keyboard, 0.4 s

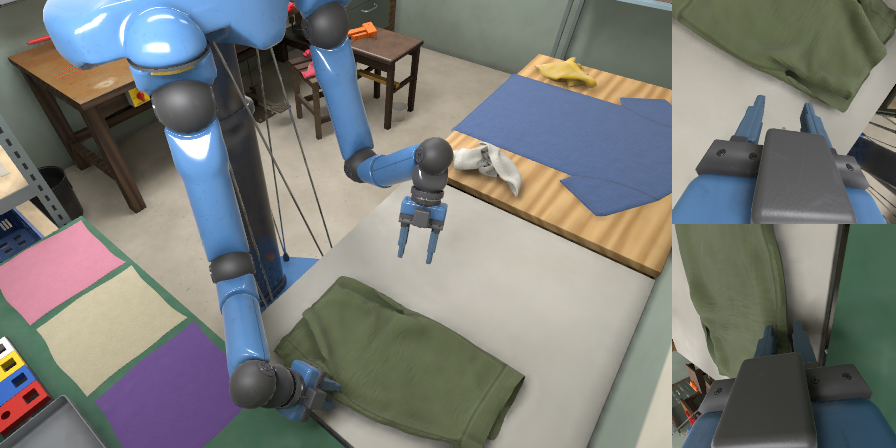R -39 869 360, 53 81 25, -39 50 -77, 26. L 154 757 628, -14 88 -45, -95 0 31, 52. Base. Camera 1047, -2 72 69, 100 3 0

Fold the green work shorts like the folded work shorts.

R> a14 r13 s13
